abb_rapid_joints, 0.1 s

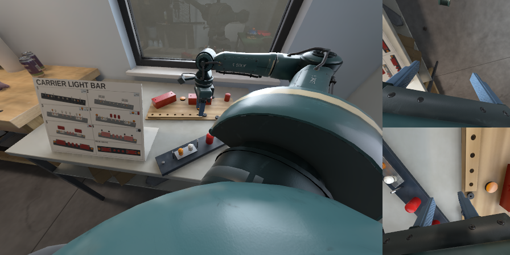R joints 66 96 -67 115 -86 85 -28, 337 -450 115, 4 5 -100, 73 -68 -1, 49. L joints 124 42 -108 88 114 -97 44, 482 231 285, 0 0 -100, 0 100 0, 110. Torso joints 345. Base. Head -52 46. Camera 79 -63 474, 43 -55 -72, -78 -62 0
T_ROB_R: MoveAbsJ [65.9,96.1,-67.2,114.7,-86.3,84.9,-27.8], vmax, fine, tool0;
T_ROB_R: g_MoveTo 49.1;
T_ROB_L: MoveAbsJ [124.0,42.2,-107.8,88.3,114.4,-96.7,43.6], vmax, fine, tool0;
T_ROB_L: g_MoveTo 110.0;
Set_torso [344.8];
Set_base [0.0,0.0,0.0];
Set_head [-51.5,45.8];

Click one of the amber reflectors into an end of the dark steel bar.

T_ROB_R: MoveAbsJ [65.9,88.9,-65.3,102.3,-88.6,86.0,-23.6], vmax, fine, tool0;
